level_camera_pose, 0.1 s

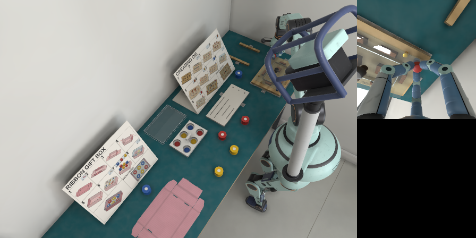R 499 1391 1345, 0 100 1, 62 -1 79, 14, tips 0 -13 146, 14 8 146, -13 7 146. Base. Camera 1443, -7 84 54, 100 8 0
R625848586500600501562499579014t500500500i500500500m500500500 B500500500

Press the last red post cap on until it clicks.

Rt500498500i502501500m499501500
